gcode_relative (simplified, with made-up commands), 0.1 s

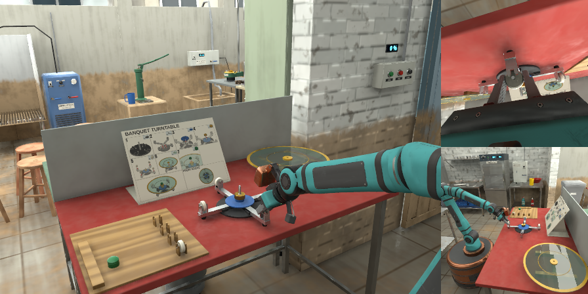R 530 80 64, 68 14 -72, -21 98 0, 35. Camera -443 540 626, 91 -29 -30, -31 -95 -3

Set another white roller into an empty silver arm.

G91 G1 X-0.1 Y0.2 Z-0.3 A0.0 B0.0 C0.0 S21.5
